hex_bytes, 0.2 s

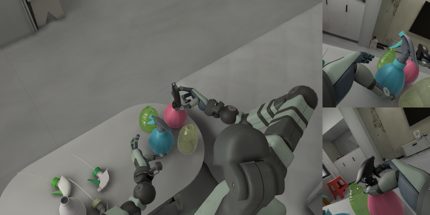R 64 1063 712, -97 12 -19, -21 -18 96, 50, tips 12 6 106, 20 69 105, 6 68 104, -8 34 50. L -27 1105 548, 53 37 76, 82 0 -57, 81, tips 13 20 98, 18 -98 99, 4 -99 100, -10 -99 97. Camera 1624, 1 84 54, 100 -1 0

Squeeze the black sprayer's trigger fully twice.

8077E98018008008008F6800800800800800800800800800800800800800800800800800800000800800800800800800800800800800800800
